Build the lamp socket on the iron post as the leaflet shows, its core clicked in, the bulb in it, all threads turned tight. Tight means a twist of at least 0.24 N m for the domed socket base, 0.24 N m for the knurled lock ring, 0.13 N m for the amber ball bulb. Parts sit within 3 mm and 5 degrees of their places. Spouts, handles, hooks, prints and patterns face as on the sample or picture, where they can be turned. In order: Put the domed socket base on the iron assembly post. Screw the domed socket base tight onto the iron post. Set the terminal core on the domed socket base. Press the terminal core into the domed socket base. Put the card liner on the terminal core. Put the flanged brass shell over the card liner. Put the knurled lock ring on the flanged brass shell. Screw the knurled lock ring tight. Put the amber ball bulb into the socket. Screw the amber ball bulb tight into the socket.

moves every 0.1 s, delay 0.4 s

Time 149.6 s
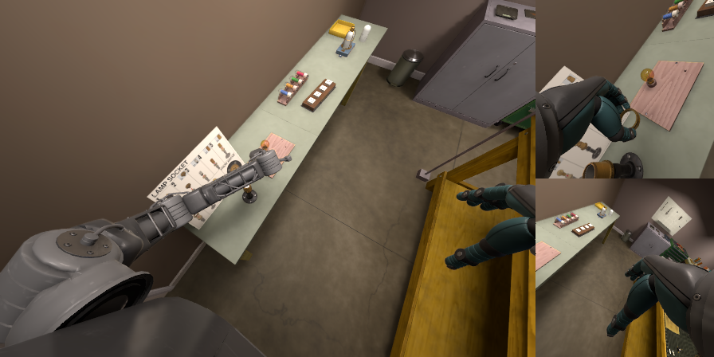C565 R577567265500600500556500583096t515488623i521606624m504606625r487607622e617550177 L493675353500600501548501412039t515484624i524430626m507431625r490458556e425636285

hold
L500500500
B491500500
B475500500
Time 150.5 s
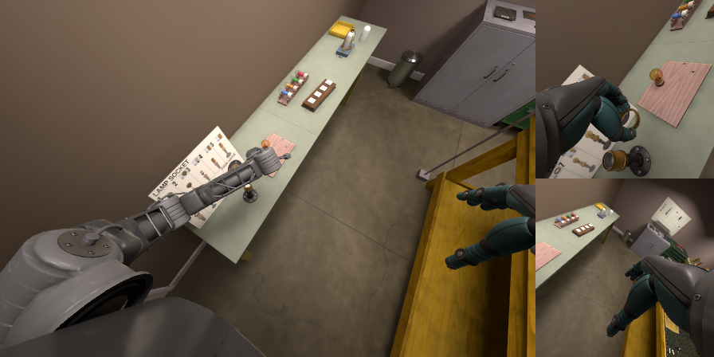C564 R578567265500600501556499583096t515488623i521606624m504606625r487607622e617551177 L492671351499600500550501413039t515484624i524430626m507431625r490458556e425636285

hold
hold
hold
hold
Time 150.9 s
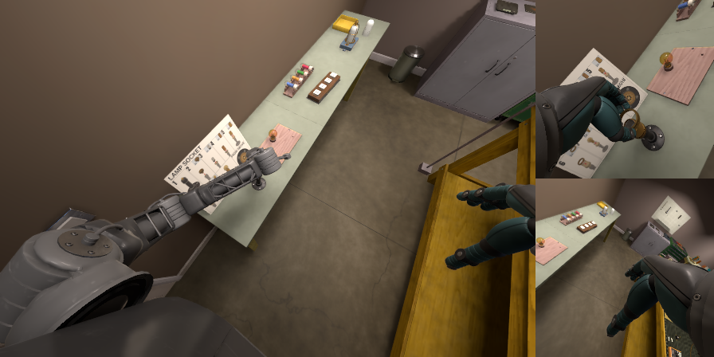C565 R577567265500600500556500583096t515488623i521606624m504606625r487607622e617550177 L491671350499600500550500413039t515484624i524430626m507431625r490458556e425636285

hold
hold
L498503498
L497506497
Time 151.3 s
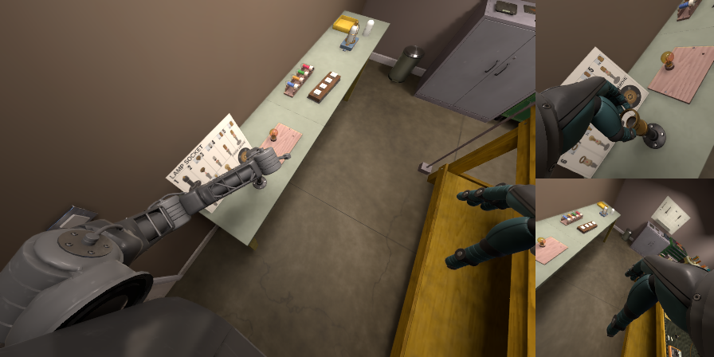C565 R577567265500600501556500583096t515488623i521606624m504606625r487607622e617550177 L491671351499600500550501413039t515484624i524430626m507431625r490458556e425636285

L497508497
L499508499
L500506500
hold
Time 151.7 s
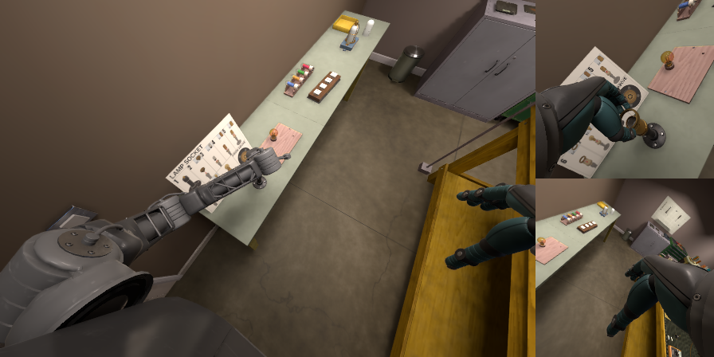C565 R578567265500600500556500583096t515488623i521606624m504606625r487607622e617550177 L491671351499600500550500413039t515484624i524430626m507431625r490458556e425636285

L500500500
hold
hold
hold
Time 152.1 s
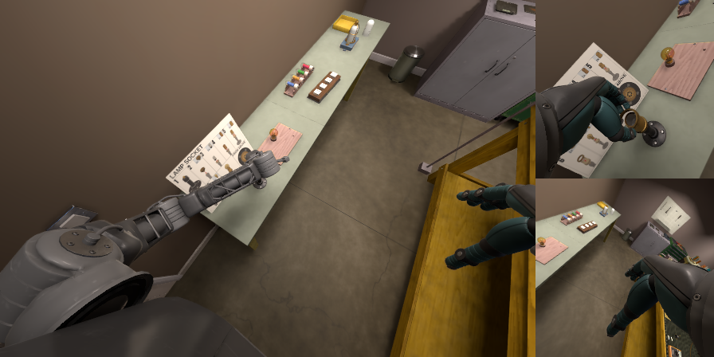C565 R578567265500600500556500583096t515488623i521606624m504606625r487607622e617550177 L490674350499600500550500413039t515484624i524430626m507431625r490458556e424637284

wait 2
L500503501501500499500
L500506502502500498500
L499508502501499498500
L499507501501500498500
L500505501
L499504501
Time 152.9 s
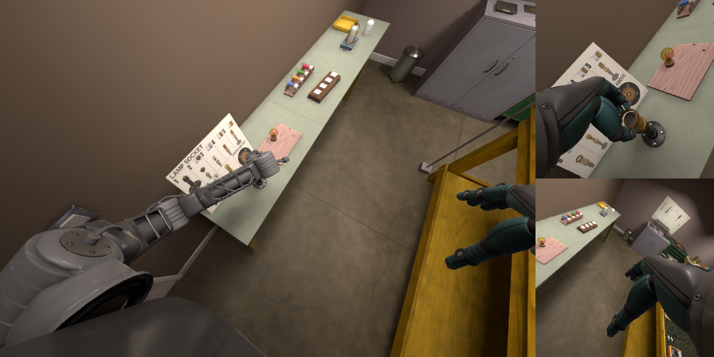C565 R578567265500600500556500583096t515488623i521606624m504606625r487607622e617550177 L490675350500600501550501413039t515484624i524430626m507431625r490458556e424637283

L499503501
L498503501
L499504500
L500504500
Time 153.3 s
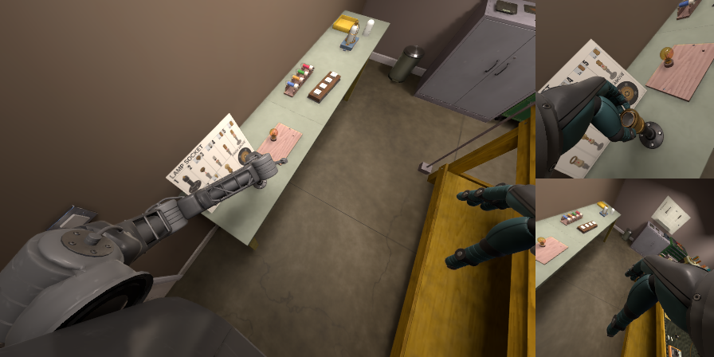C565 R577567265500600500556500583096t515488623i521606624m504606625r487607622e617550177 L490678351502600502550501413039t515484624i524430626m507431625r490458556e423637282

hold
hold
hold
L500503500
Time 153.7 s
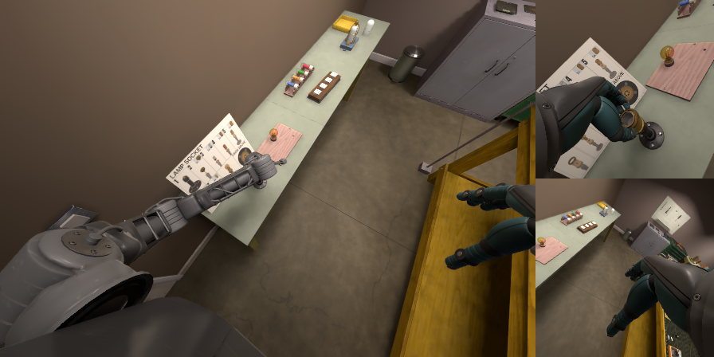C565 R577567265500600500556500583096t515488623i521606624m504606625r487607622e617550177 L490679351502600502550501413039t515484624i524430626m507431625r490458556e422637282

L500506500
L500509500
L500509500
L500509500
L500508500
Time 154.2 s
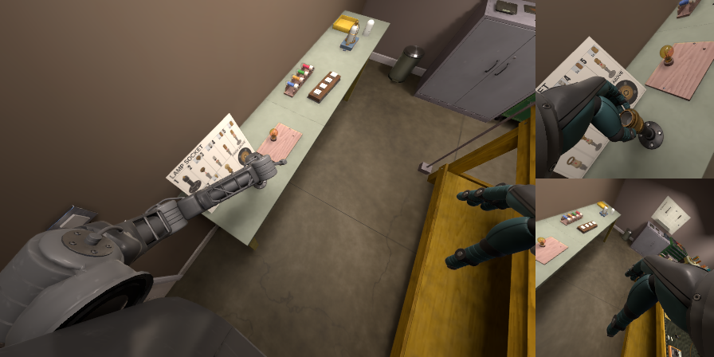C565 R578567265500600500556500583096t515488623i521606624m504606625r487607622e617550177 L490681351502600502550501413039t515484624i524430626m507431625r490458556e423637282

L500506500
L500504500
L500503500
L500502500
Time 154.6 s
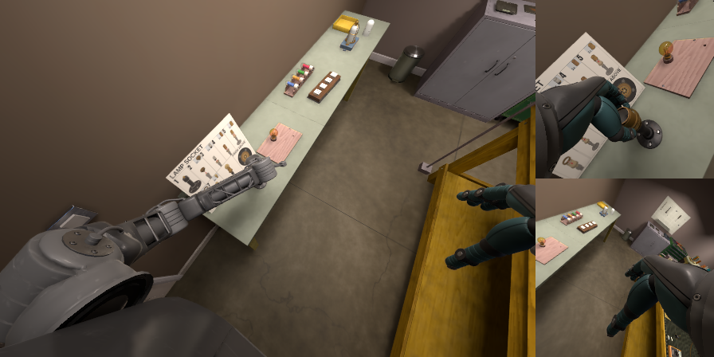C565 R578567265500600500556500583096t515488623i521606624m504606625r487607622e617550177 L490685351502600502550501413039t515484624i524430626m507431625r490458556e423638281

hold
hold
L501501501499521501500e478493507
L502501501499543502500
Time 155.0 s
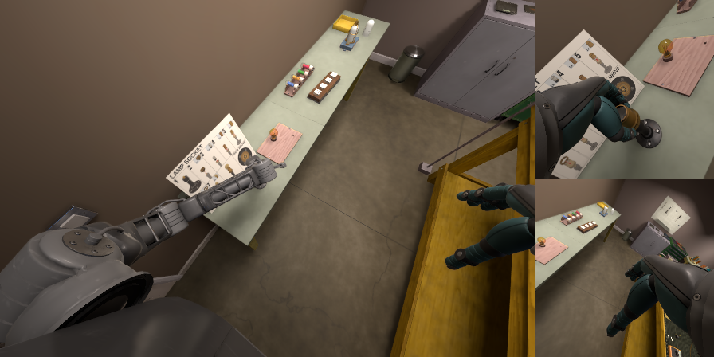C565 R577567265500600500556500583096t515488623i521606624m504606625r487607622e617550177 L490686351502600502550501413039t515484624i524430626m507431625r490458556e423638280

L502500500500554502500
L503500499500555501500e452471519
L503500499500555500500
L502500499500553500500
L502500498500549499500
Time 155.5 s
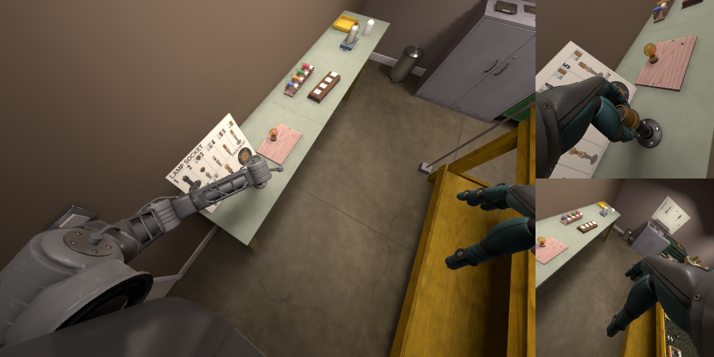C565 R577567265500600500556500583096t515488623i521606624m504606625r487607622e617550177 L490686351501600501523500403039t515484624i524430626m506431625r490458556e415635283

L502500498500545499500e485462530
L502500498500541499500
L501500498499536499500
L501500498499533499500
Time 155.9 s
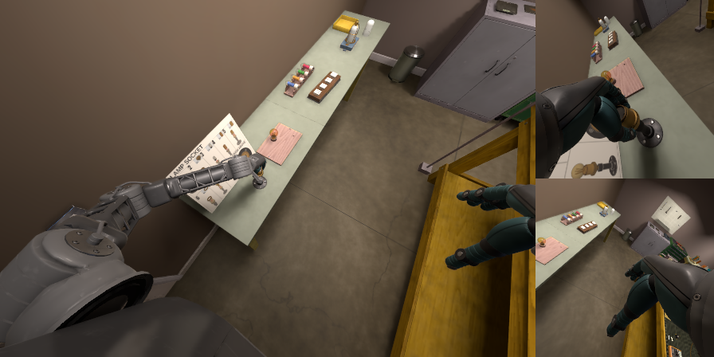C565 R577567265500600501556500583096t515488623i521606624m504606625r487607622e617550177 L491686351499600501447500415039t515484624i524430626m506431626r490458556e397622291

L501500499499533499500
L501500498500535499500
L501500498500537499500
L501500498500540500500
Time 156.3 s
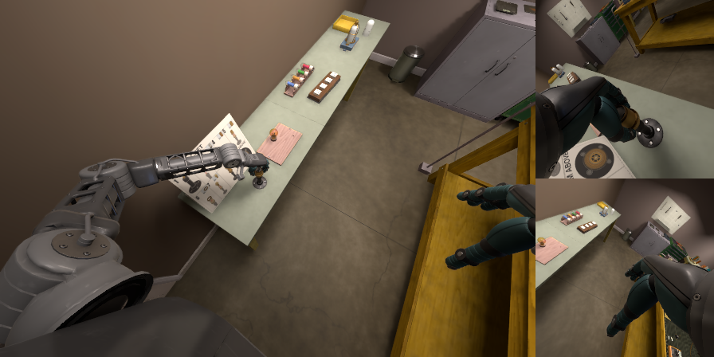C565 R577567265500600501556500583096t515488623i521606624m504606625r487607622e617550177 L491687350500600501407500464039t514484624i524430626m506431626r490458556e394607304

L501500498500546500500
L500500497500552499500
L500500497500554499500
L499500498500555500500
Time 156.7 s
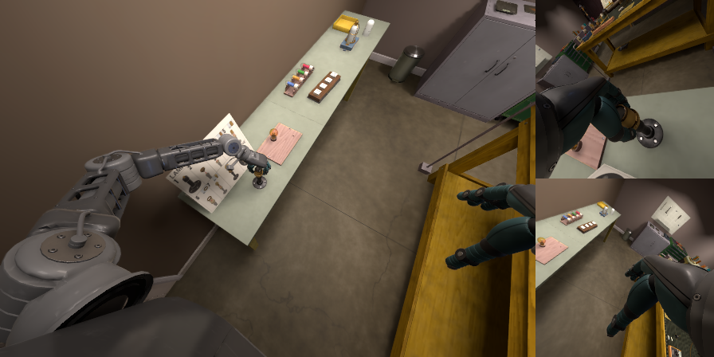C565 R577567265500600500556500583096t515488623i521606624m504606625r487607622e617550177 L491687350500600501400500507039t515484624i524430626m506431626r490458556e399607307

L499500498500555500500
L499500498500548500500e546488512
L500500499500528501500
L500500499501510501500
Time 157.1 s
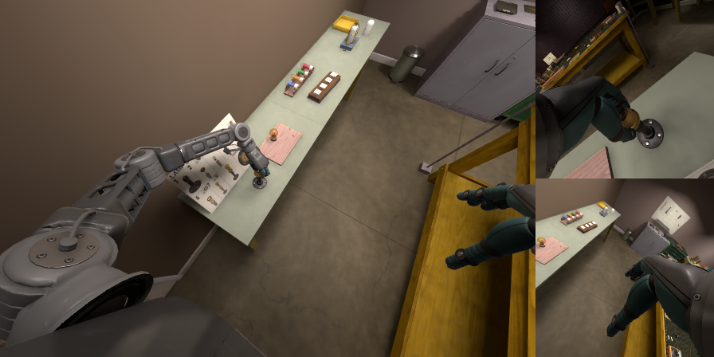C565 R577567265500600500556500583096t515488623i521606624m504606625r487607622e617550177 L490687350502600500429501570039t515484624i524431626m506431626r490458556e415610312

L500500499501502501500
hold
Lt500489499i499505498m500505498r500499500
L500501501500498500500t500497500i500501500m500501500r500499500
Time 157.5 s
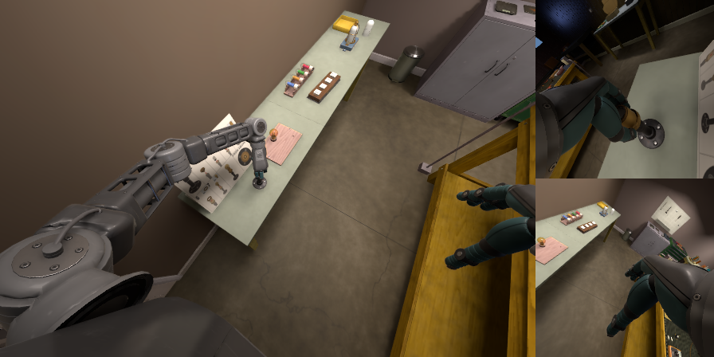C565 R578567265500600500556500583096t515488623i521606624m504606625r487607622e617550177 L490687349502600499485501599039t516485624i524431626m507432625r490458556e433607316

L500501502500495500500t500501500i500498500m500498500r500501500
L499500502500490500500t500503500i500496500m500496500r500501500
L499500503500482500500t500506500i500492500m500492500r500501501
L499501502500468500500t500505500i500490500m500489500r500501505
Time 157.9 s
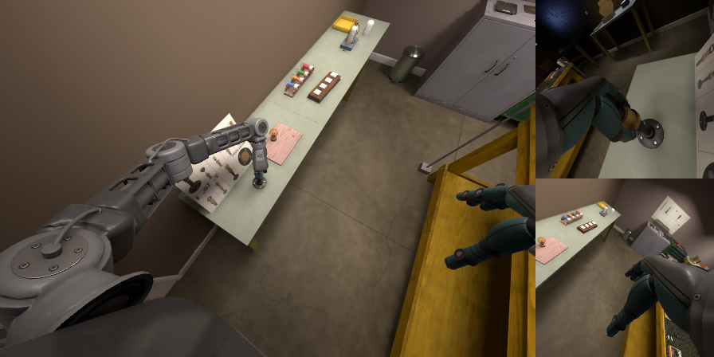C565 R577567265500600500556500583096t515488623i521606624m504606625r487607622e617550177 L490687349501600500486501599039t515485624i523431625m507432625r490458556e433607316

L499501502500455500500t500499500i500493500m500492500r500501506
L498501500500449500500t500496500i500498500m500497500r500501506e447501488
L499500500500448500500r500501505
L499500500500447500500
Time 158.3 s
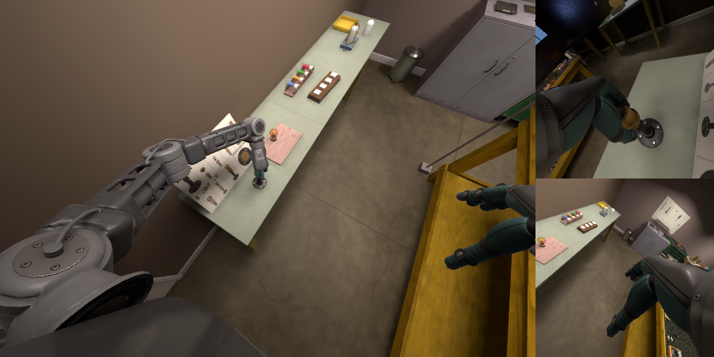C565 R578567265500600500556500583096t515488623i521606624m504606625r487607622e617550177 L490687350501600500466501594050t515490625i524424626m507425626r490458557e426609315

L499501499500449500500r500500502
L499500499500456499500r500500501
L500500499500462499500r500500501
L500501498500465500500e483500490
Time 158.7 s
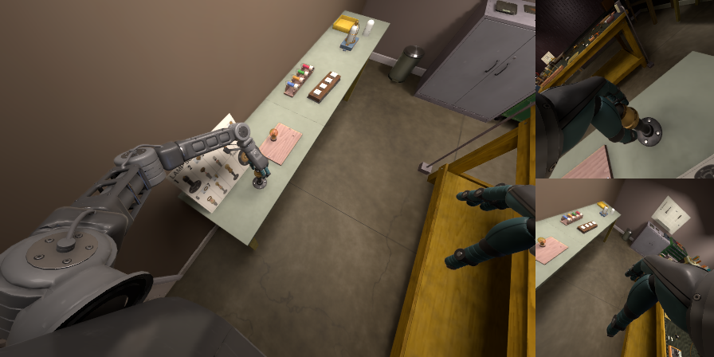C565 R578567265500600501556500583096t515488623i521606624m504606625r487607622e617551177 L490687350500600501412500548052t515487624i524420626m507419626r490460564e405608309

L501501497500466500500e487514482
L501501497500466499500e492528472
L500501499500464500500e498536465
L499501500500459500500
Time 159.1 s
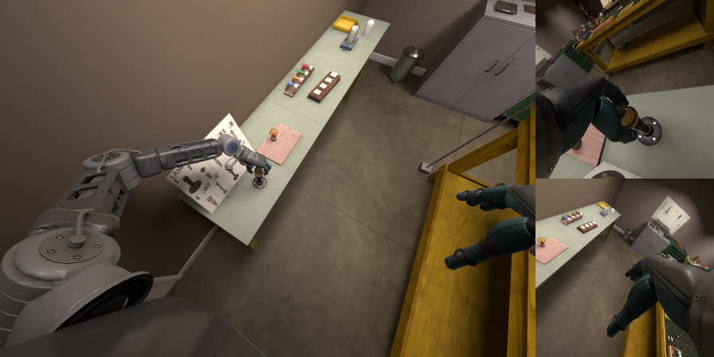C565 R578567265500600500556500583096t515488623i521606624m504606625r487607622e617551177 L489687350500600501401500488052t515487624i524420626m507420626r490460566e394606305

L499501501500455500500
L500501501500452501500
L501501500500449501500
L502501500500447501500
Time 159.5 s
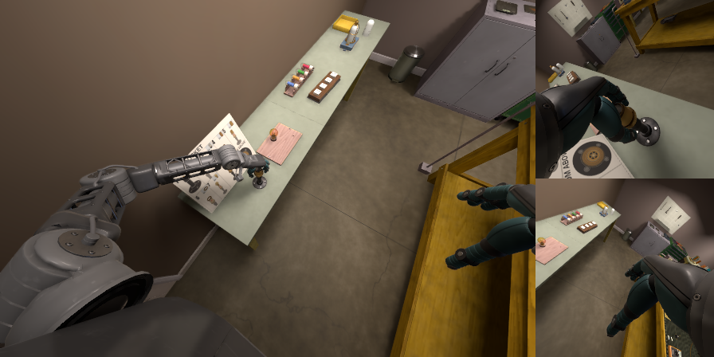C565 R577567265500600500556500583096t515488623i521606624m504606625r487607622e617550177 L490687349500600500415500448052t515487624i524420626m507420626r490460566e393615296

L501501500500447501500
L502500500500448502500
L502501499500451502500
L503500499500467501500
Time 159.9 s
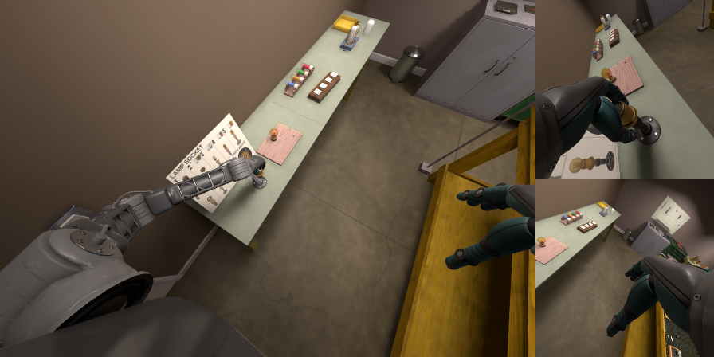C565 R578567265500600500556500583096t515488623i521606624m504606625r487607622e617550177 L490687349500600500476500403052t515487624i524420626m507420626r490460566e407634279

L502500499500486501500
hold
hold
hold
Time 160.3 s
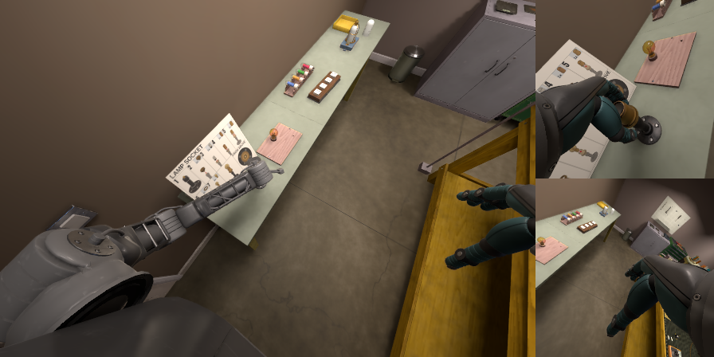C565 R578567265500600500556500583096t515488623i521606624m504606625r487607622e617550177 L490687350500600500539500408052t515487624i524420626m507420626r490460566e424641274

hold
L500500501499502500500t500495500i500505500m500506500
L501500501499505500500
L500500501500509500500i500505500m500506500
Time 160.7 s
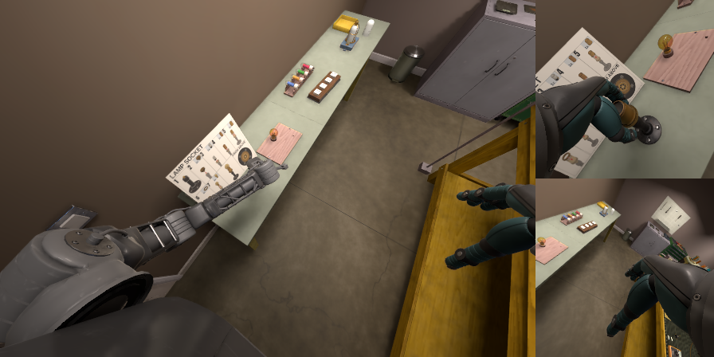C565 R577567265500600500556500583096t515488623i521606624m504606625r487607622e617550177 L491687350499600501551501414052t515487624i524420626m507420626r490460566e429641274

L500500500500515500500t499496500i500506500m500501500e481497504
L501500500500529500500t499496500i500501500m500500499
L500500500500543499500t500496500
L499500499500550499500t501493499i499505499m500506499r500500499e445478515
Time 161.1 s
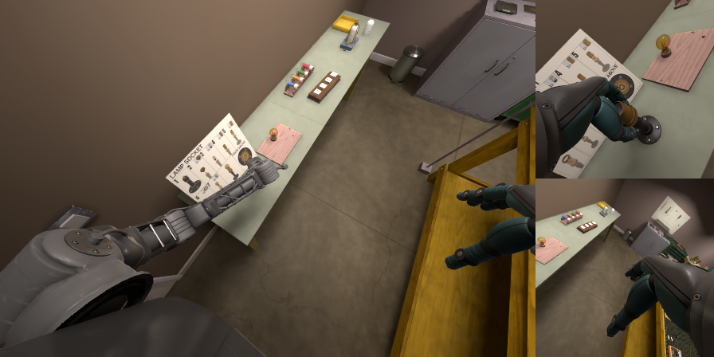C565 R577567265500600500556500583096t515488623i521606624m504606625r487607622e617550177 L491687350499600500546500411044t516483625i524424626m507424626r490460566e427641275

L499500499500552499500t502486497i499511498m500510498r500500497
L500500500500552499500t502480495i499515497m499514496
L500500499500551499500i499513497r500500497
L500500499500547499500r500500497
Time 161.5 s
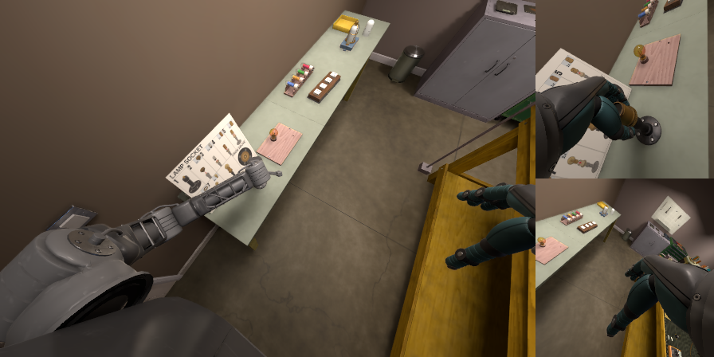C565 R578567265500600500556500583096t515488623i521606624m504606625r487607622e617550177 L491687350499600500510500400042t514481625i524424626m506424625r490460566e416638277

L500500499499543499500
L500500500499540499500r500500497
L500499500499537499500e501472528
L500499500499535499500m501511497r500499497
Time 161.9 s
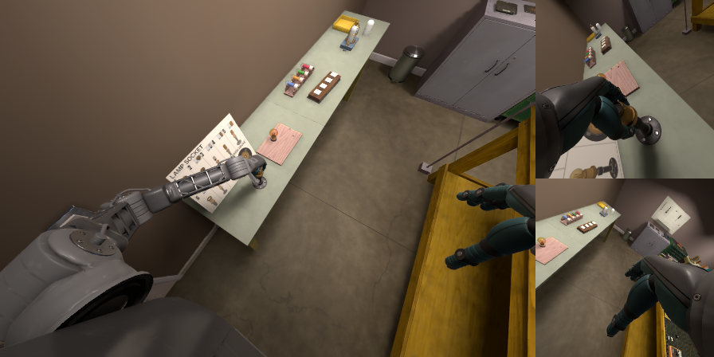C565 R577567265500600501556500583096t515488623i521606624m504606625r487607622e617550177 L490688349499600501433500426038t515479624i524426625m505426625r490460562e395621290

L500500501500536500500
L500499500500539499500
L500499500499542499500r500499499
L501499500499546499500
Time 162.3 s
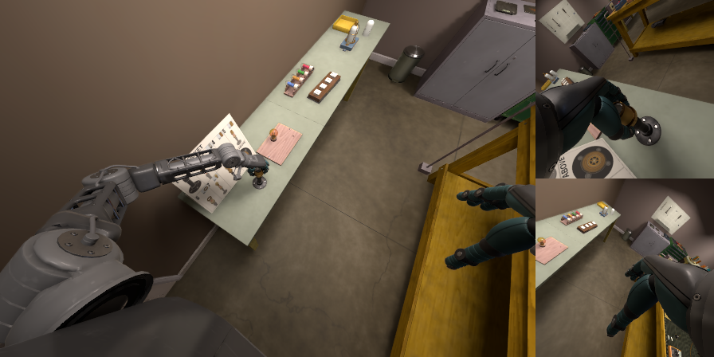C565 R578567265500600501556500583096t515488623i521606624m504606625r487607622e617550177 L490688350499600501406500467038t514479624i524426625m505426625r490460559e394612300

L501499500500550500500
L501499500501552500500t503480495r500499499
L501500500500552500500
L501500500500552500500
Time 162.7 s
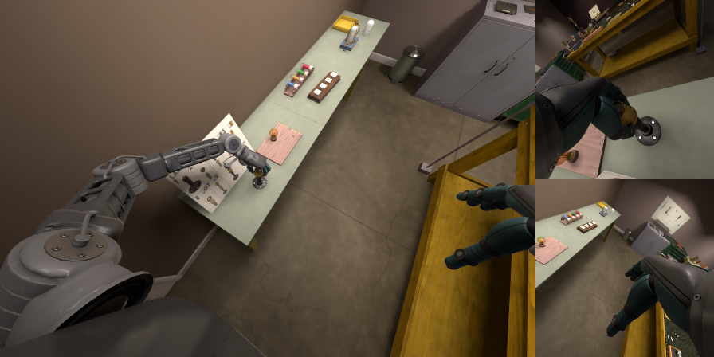C565 R577567265500600500556500583096t515488623i521606624m504606625r487607622e617550177 L490688350500600501402500521038t515479624i524426625m506426625r490459557e401611305

L501499499500550500500e550488514
L500499500500533500500
L500499500500514500500
hold
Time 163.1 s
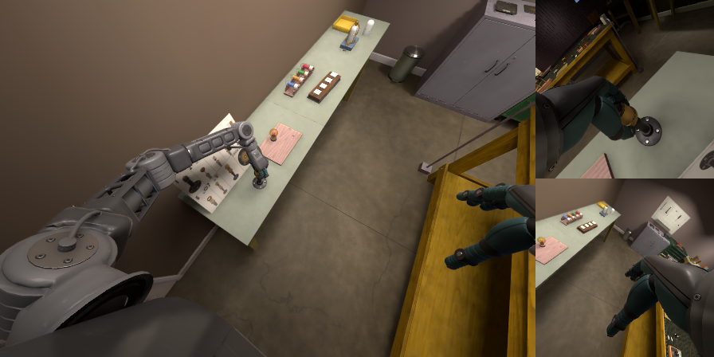C565 R577567265500600500556500583096t515488623i521606624m504606625r487607622e617550177 L490688351501600500449501586038t516480624i524426625m506427625r490457556e427612313

hold
L499499500500498501500t500483496i499509498m500507498
L499499500500495501500t500493499i499503499m500503499
L499499500500491500500t500501500i500499500m500499500
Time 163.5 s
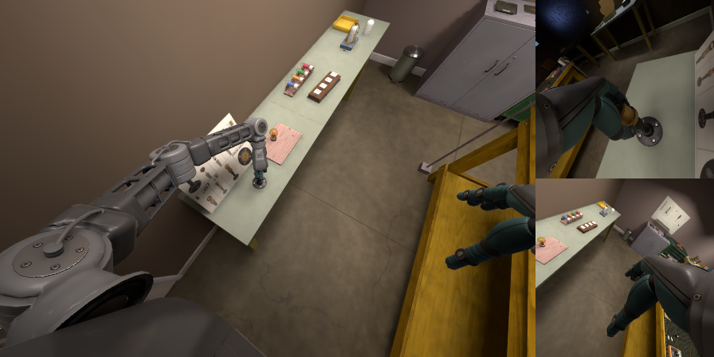C565 R577567265500600500556500583096t515488623i521606624m504606625r487607622e617550177 L490688351502600500486501599038t517480624i524427625m506427625r490457556e435609315

L499499500500485500500t501503500i500497500m500497500
L499500500500471500500t501504500i500495500m500495500
L499500500500457500500t501505500i500495500m500494500r500501504
L498500500499449500500t499503500m500496500r500502506e448503487
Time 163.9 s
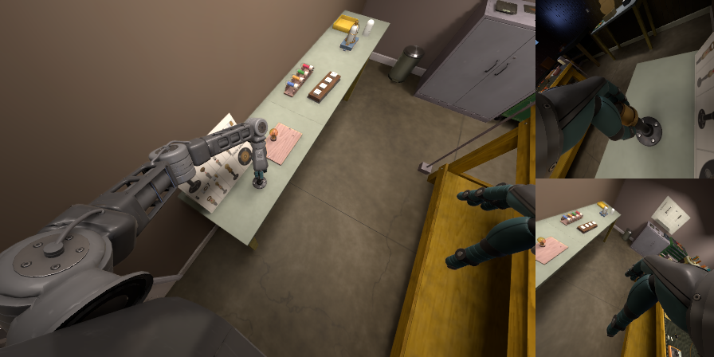C565 R578567265500600500556500583096t515488623i521606624m504606625r487607622e617550177 L490688351501600500483500599039t516481624i524427625m506427625r490457556e434609315

L499500500499448500500r500503507
L500500500500448500500r500501505
L499500499500448500500r500500504
L499500499501453499500
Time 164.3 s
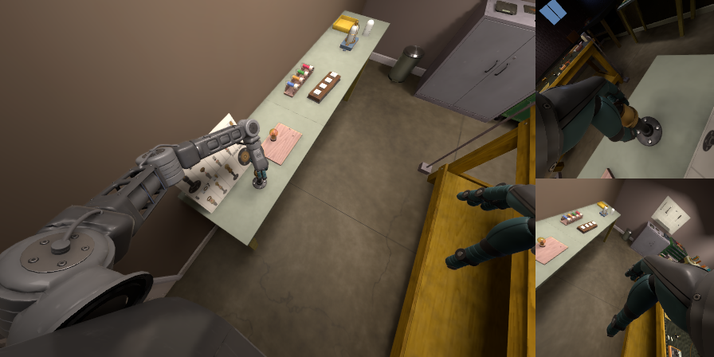C565 R578567265500600500556500583096t515488623i521606624m504606625r487607622e617550177 L490688350501600501446500584049t516485624i524422625m506421626r490458557e422611313

L500500500501459499500
L501500499500463499500e481502486
L501500498499463499500e487517477
L500501497499462500500e493528469
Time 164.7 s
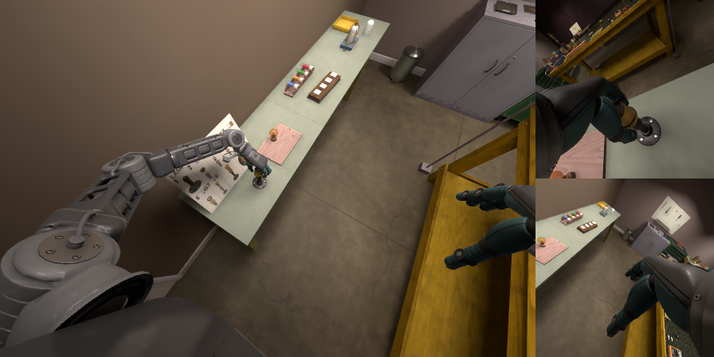C565 R577567265500600500556500583096t515488623i521606624m504606625r487607622e617551177 L489688350499600500401499517052t515487624i524420625m506420626r490460565e399610305

L500501498500460500500
L500500500501457501500e509535466
L500500501500453501500
L500501500500450501500
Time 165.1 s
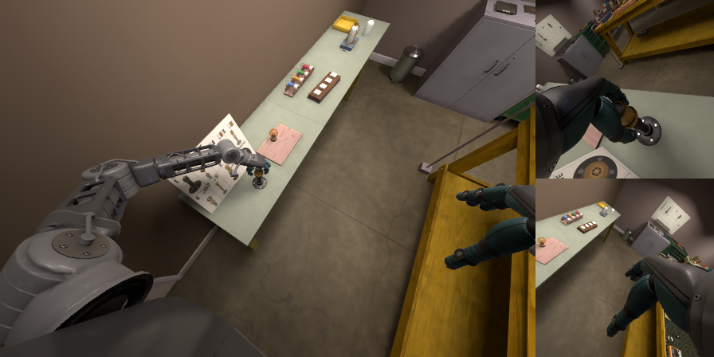C565 R578567265500600500556500583096t515488623i521606624m504606625r487607622e617550177 L490688350500600501405500470052t515487624i524420625m506420626r490460566e394612300

L500501500500448501500
L501500500500447501500
L502500500500447501500
L502500500500448502500
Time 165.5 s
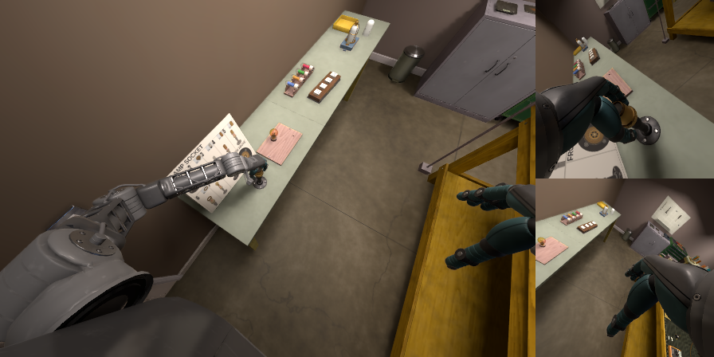C565 R577567265500600500556500583096t515488623i521606624m504606625r487607622e617550177 L490688349500600500439500421052t515487624i524420625m506420626r490460566e397626286

L502500499500454502500e554509495
L502500498500473501500
hold
L500501499499499501500
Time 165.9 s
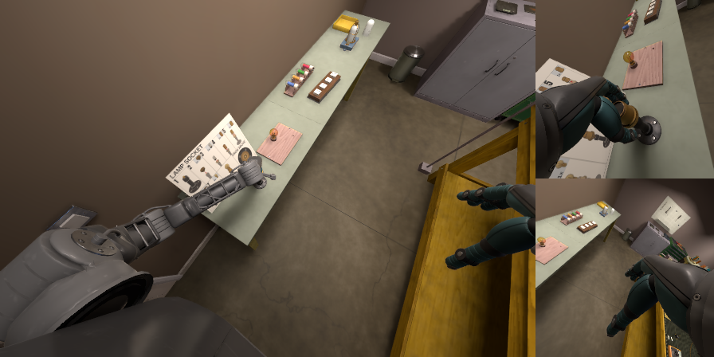C565 R577567265500600500556500583096t515488623i521606624m504606625r487607622e617550177 L490687350500600500510500400052t515487624i524420625m506420626r490460566e416639274

hold
hold
L500500500500502500500t500495500i499505500m500505500
L500500501500505500500
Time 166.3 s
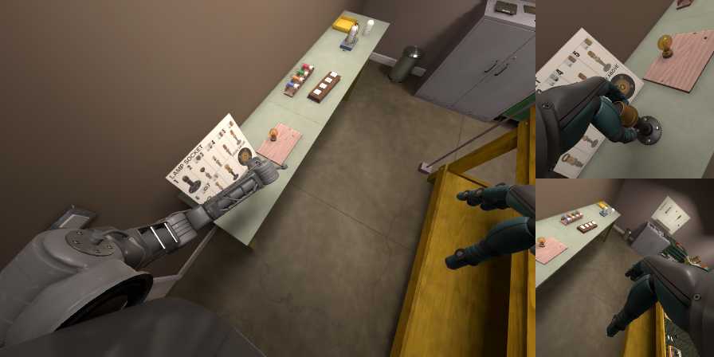C565 R577567265500600500556500583096t515488623i521606624m504606625r487607622e617550177 L490687350499600501550501414052t515487624i524420625m506420626r490460566e430642272

L500500501500509500500t500495500i500505500m500505500
L501500500500515500500t500496500i500499500m500506500
L500500499500529500500t500496500
L500500499500543499500t499500500i500501500m500501499
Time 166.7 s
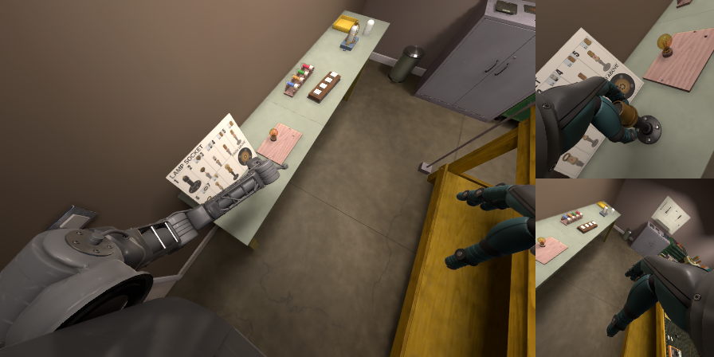C565 R577567265500600500556500583096t515488623i521606624m504606625r487607622e617550177 L491687350499600500550500413050t515486624i524421625m506421626r490460566e430642272

L499500500500550499500t500493499i500506500m500505498r500500499e444480516
L500500500500552499500t501485497i499509499m500509497r500500497
L500500500500552499500t501479495i499511498m500512497
L500500499500551499500m500511497r500500497
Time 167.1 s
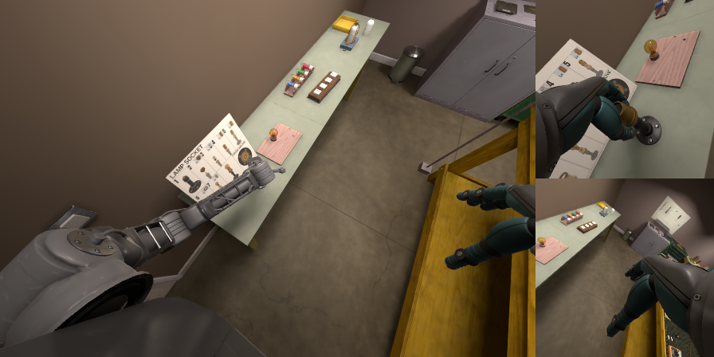C565 R578567265500600500556500583096t515488623i521606624m504606625r487607622e617550177 L491687350498600500527501404042t515481624i524423625m506425626r490460566e423641273

L500500499499548499500t502479495i499512498m500512497r500500497
L500500499499544499500
L500500500499541499500r500500497
L500500500499538499500e501474529
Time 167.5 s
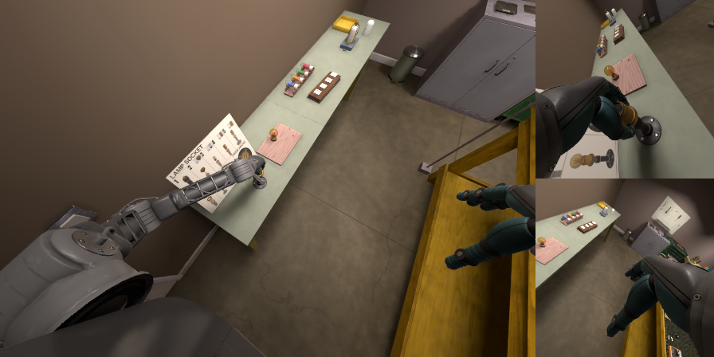C565 R577567265500600501556500583096t515488623i521606624m504606625r487607622e617550177 L490688350499600501455500411039t515479624i524425625m506426625r490460563e402631281

L500500500499536499500r500499497
L500500500500537500500
L500500500500540500500t501482496i499510498m500511497r500499498
L500500500499543499500t501479495i499511498r500499499
